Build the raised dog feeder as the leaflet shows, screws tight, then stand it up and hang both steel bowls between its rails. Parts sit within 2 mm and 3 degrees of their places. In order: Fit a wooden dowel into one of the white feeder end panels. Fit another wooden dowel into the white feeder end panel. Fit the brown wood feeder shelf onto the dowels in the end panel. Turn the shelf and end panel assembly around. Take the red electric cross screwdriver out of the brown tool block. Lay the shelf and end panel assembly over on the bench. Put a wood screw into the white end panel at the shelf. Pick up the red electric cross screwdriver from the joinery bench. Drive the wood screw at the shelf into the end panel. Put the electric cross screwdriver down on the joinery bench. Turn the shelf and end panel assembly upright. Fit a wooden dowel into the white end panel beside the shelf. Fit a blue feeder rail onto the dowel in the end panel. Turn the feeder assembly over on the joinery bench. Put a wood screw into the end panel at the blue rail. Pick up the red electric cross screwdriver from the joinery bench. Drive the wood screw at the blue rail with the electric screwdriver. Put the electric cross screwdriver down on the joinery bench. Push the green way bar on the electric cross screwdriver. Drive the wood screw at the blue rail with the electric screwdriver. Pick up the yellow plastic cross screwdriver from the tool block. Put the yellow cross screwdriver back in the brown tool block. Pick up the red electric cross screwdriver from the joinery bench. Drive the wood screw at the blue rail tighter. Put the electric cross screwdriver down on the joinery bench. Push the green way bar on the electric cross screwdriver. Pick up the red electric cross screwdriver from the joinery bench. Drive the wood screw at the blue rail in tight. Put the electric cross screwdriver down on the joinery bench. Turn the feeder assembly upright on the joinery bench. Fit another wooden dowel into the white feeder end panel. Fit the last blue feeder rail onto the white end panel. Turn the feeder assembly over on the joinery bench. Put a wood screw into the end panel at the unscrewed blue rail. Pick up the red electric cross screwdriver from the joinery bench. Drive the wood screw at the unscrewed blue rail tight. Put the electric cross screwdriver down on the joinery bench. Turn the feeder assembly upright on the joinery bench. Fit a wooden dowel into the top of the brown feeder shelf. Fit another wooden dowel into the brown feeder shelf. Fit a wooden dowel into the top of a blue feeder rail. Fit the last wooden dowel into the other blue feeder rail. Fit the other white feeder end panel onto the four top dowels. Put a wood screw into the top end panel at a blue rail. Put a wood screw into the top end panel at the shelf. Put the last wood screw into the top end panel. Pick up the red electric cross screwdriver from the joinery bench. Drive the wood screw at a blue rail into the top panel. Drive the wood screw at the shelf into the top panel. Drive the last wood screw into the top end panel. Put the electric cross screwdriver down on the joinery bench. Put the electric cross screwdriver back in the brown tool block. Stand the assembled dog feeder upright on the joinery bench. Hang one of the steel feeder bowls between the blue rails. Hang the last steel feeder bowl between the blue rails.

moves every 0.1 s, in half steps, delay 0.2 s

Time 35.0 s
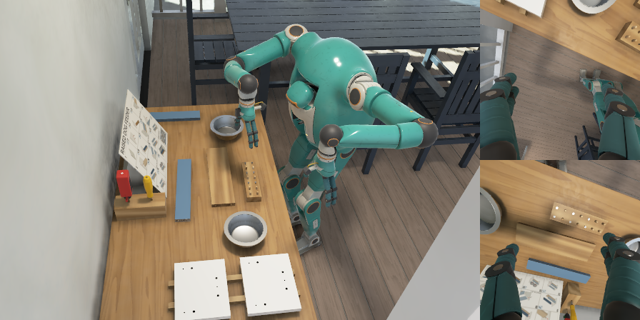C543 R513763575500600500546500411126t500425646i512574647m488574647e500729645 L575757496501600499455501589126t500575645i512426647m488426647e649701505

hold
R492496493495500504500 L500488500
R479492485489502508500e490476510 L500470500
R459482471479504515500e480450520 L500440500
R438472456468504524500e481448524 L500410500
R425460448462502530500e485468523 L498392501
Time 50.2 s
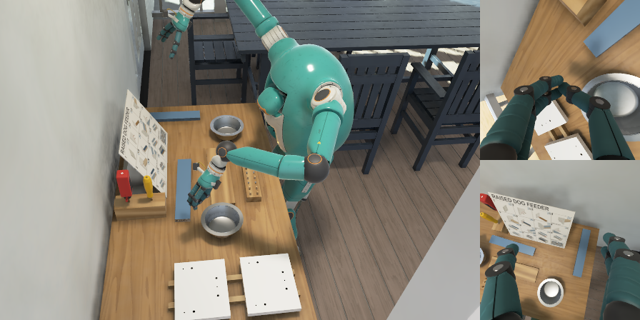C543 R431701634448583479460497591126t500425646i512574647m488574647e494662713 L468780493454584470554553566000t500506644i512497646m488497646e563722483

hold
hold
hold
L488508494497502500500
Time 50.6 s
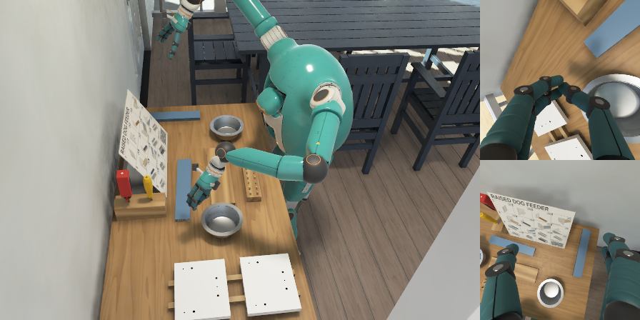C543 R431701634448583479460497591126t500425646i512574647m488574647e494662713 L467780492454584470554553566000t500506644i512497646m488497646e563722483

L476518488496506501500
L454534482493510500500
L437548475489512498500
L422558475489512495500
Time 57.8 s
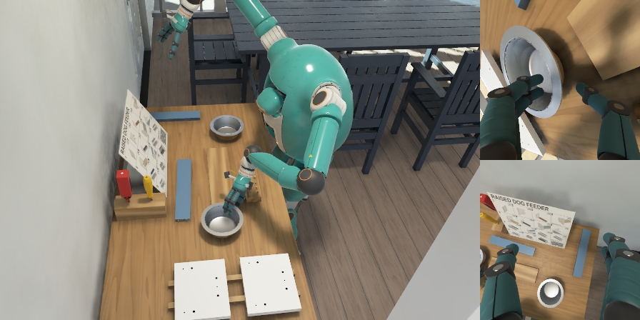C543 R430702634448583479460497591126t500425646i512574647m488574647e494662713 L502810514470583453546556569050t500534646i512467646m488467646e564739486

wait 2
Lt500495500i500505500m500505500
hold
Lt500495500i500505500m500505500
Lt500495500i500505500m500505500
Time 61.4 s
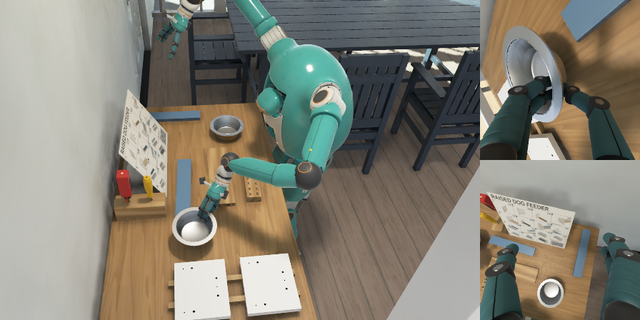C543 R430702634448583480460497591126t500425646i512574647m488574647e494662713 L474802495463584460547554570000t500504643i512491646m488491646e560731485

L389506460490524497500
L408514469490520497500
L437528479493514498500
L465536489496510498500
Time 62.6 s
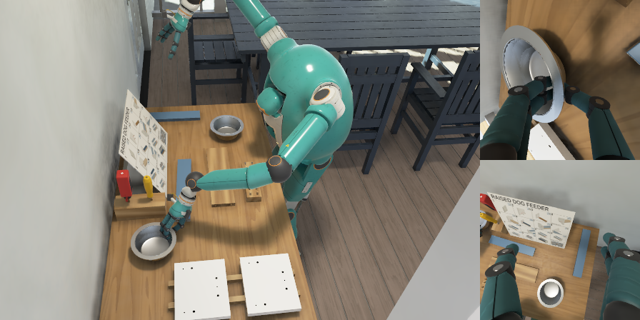C543 R430701634448583479460497591126t500425646i512574647m488574647e494662713 L444811483458583463563556554000t500504643i512491646m488491646e538738498

Lt500484491i500515493m500515493
Lt500499500i500501500m500501500
Lt500501500i500499500m500499500
Lt500502500i500498500m500497500
Lt500503499i500497499m500497499
Lt500510500i500492499m500492499
Lt500522501i500484500m500484500
Lt500524502i500480501m500480501
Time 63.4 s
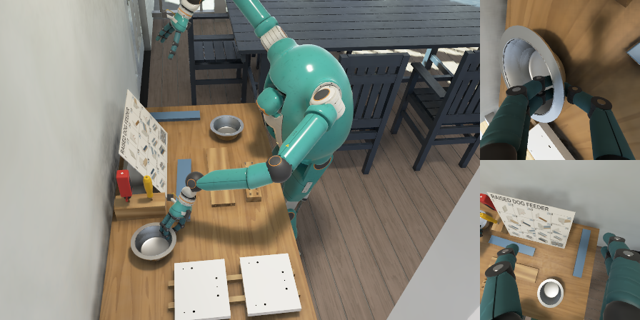C543 R430702634448583479460497591126t500425646i512574647m488574647e494662713 L444811483458583463563556554003t500508644i512488646m488488646e538738499

Li500485501m500485501
Li500492500
hold
hold
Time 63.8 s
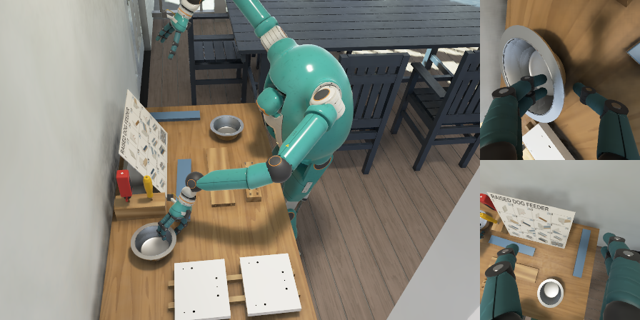C543 R430702634448583479460497591126t500425646i512574647m488574647e494662713 L444811483458583463563556554044t500531645i512470647m488470647e538738499

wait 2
L502496503
L506488505
L513474511
L520460517
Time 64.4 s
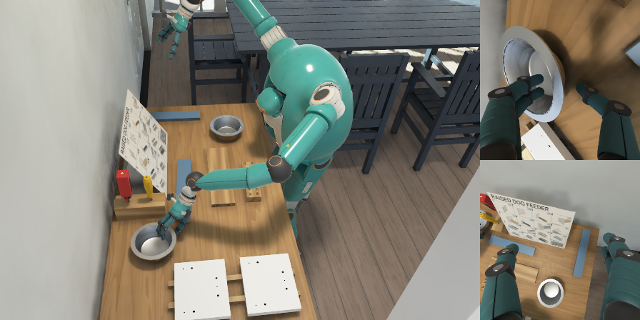C543 R430702634448583479460497591126t500425646i512574647m488574647e494662713 L444811484458583463563556554050t500534645i512467646m488467647e538738498

L523456518
L518464514
L510480510
L504494505
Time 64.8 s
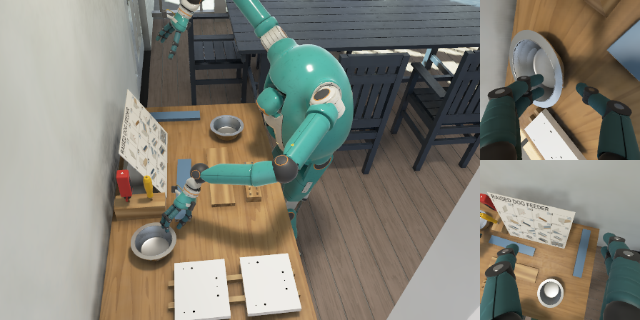C543 R431701634448583479460497591126t500425646i512574647m488574647e494662713 L449802487458583463563556554050t500534645i512467646m488467647e543732494

hold
hold
L510486507497500502500t500496500i500504500m500504500
L524472519495500506500t500488500i500512500m500512500
L543456535492500509500t500488500m500512500
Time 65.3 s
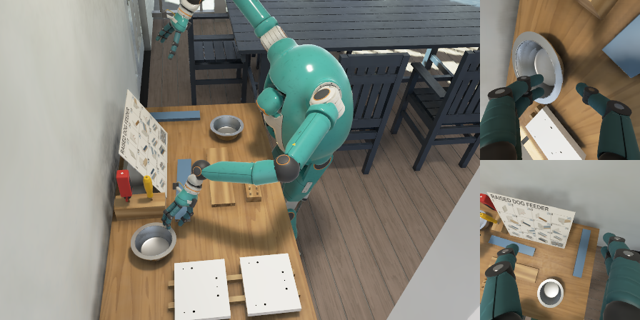C543 R430702634448583479460497591126t500425646i512574647m488574647e494662713 L449801488458583463563556554050t500534645i512467646m488467647e543732493

L559448551490498507500t500488500i500512500m500512500
L567460567496488501500t500496499i500503499m500503499
L568484582504478495500t500484494i500512496m500513496
L566506593509470488500t500498500i500502500m500502500
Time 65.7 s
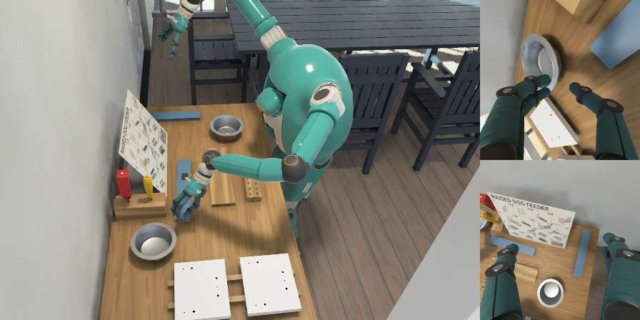C543 R430701634448583479460497591126t500425646i512574647m488574647e494662713 L457792495454578459560562551026t500522646i512478647m488479647e550728489

L568520599515464484500t500487495i500510497m500511497
L570524602519462481500t500504503i500498502m500499502
L572522598519462481500t500495499i500504499m500504499
L576516593523464483500t500487494i500511496m500511496
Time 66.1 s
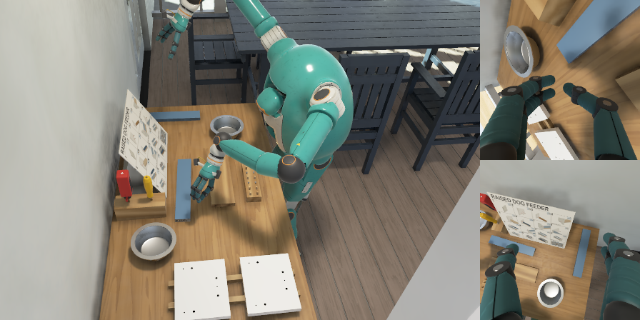C543 R430702634448583479460497591126t500425646i512574647m488574647e494662713 L474793517471585456550553569006t500510642i512487644m488488645e544732493

L581510590528466487500t500505502i500498501m500497501e489516513
L587506585532468489500e504510499
L592502581534470492500t500512505
L591502577534470492500
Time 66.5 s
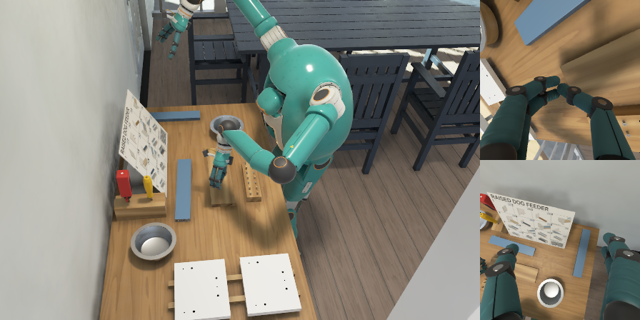C543 R430702634448583479460497591126t500425646i512574647m488574647e494662713 L489796534488593465536537585000t500505641i512492643m488493643e541736496

L589500574534472492500i500499501
L575500564531476495500
L558502549524482495500
L538502532515488497500
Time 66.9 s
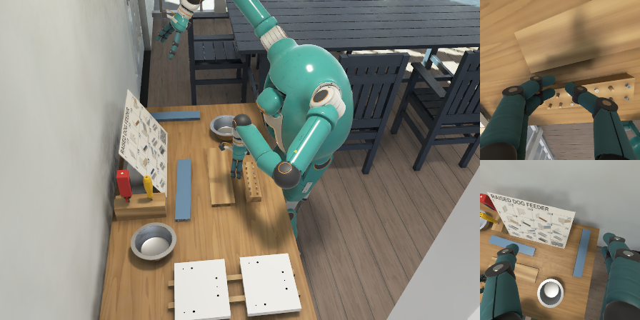C543 R430701634448583479460497591126t500425646i512574647m488574647e494662713 L509796552497599487518514598015t500516645i512485646m488485646e546741494

L521500519509492498500
L510500510506496498500
hold
L501500502
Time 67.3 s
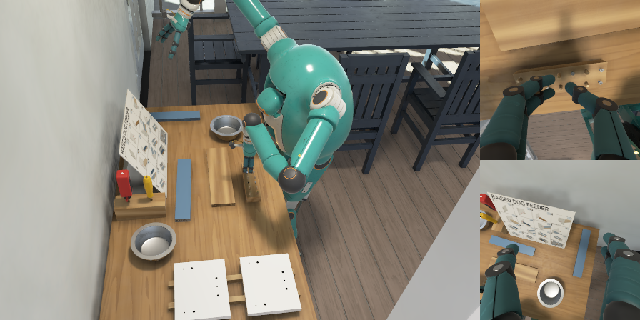C543 R430701634448583479460497591126t500425646i512574647m488574647e494662713 L518796560499600499507501600015t500516645i512484647m488485646e550745494

L500500500
hold
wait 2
L500508497
L502516496
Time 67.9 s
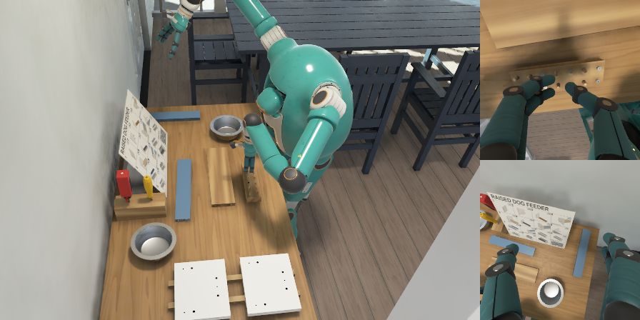C543 R430702634448583479460497591126t500425646i512574647m488574647e494662713 L518796560500600500507500600015t500516645i512484647m488485646e551745494

L502528493
L504536492
L502536493
L502528496498500501500
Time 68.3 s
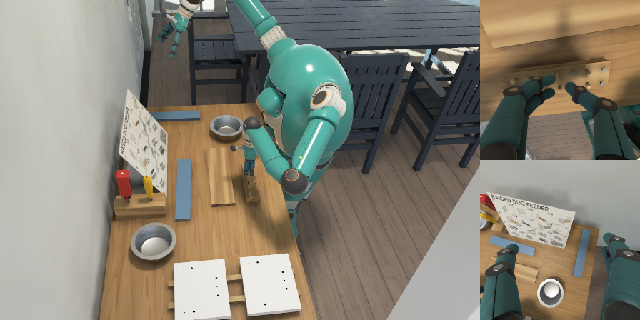C543 R430702634448583479460497591126t500425646i512574647m488574647e494662713 L519801559500600500507500600015t500516645i512484647m488485646e552747493

L502518499
L500510500
hold
hold
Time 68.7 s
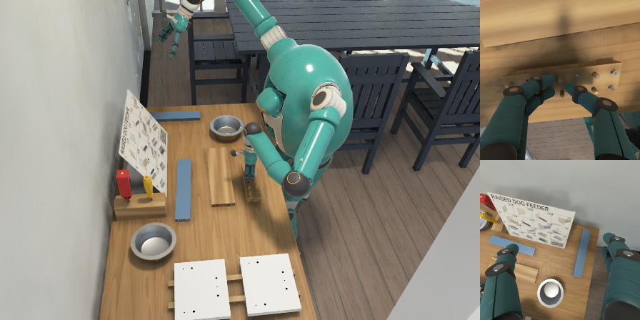C543 R430702634448583479460497591126t500425646i512574647m488574647e494662713 L519806559500600500507500600015t500516645i512484647m488485646e555749493

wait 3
L500502500
L500504500
L500506500
L500508500
L500508500
